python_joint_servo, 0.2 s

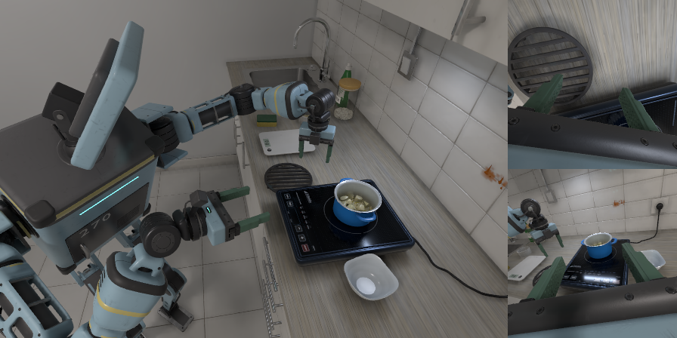R joints 91 8 -50 110 -136 50 20, 510 147 268, 44 89 -9, 90 -44 2, 83. L joints 128 78 -86 84 -89 102 111, 466 573 114, 5 0 -100, 96 26 4, 83. Torso joints 402. Camera 778 -220 753, -45 62 -64, 81 59 0
right.servo_j([1.589, 0.138, -0.866, 1.911, -2.380, 0.872, 0.353])
right.gripper.move(0.083)
left.servo_j([2.234, 1.369, -1.502, 1.461, -1.561, 1.783, 1.931])
left.gripper.move(0.083)
torso.move(0.402)

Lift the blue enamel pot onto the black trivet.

right.servo_j([1.567, 0.055, -0.915, 1.767, -2.428, 0.786, 0.305])
left.servo_j([2.259, 1.243, -1.475, 1.374, -1.600, 1.827, 2.075])
